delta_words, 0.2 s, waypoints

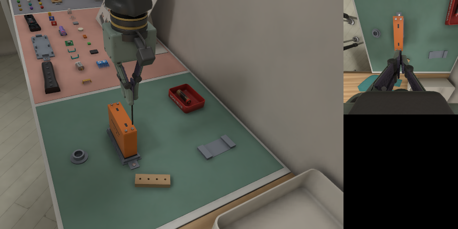R -58 342 447, 0 100 1, 88 0 47, 2. Base. Camera 551, 6 66 75, 100 -9 0

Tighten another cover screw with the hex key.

R left 2 near 2 ccw 29 close 2 B500500500
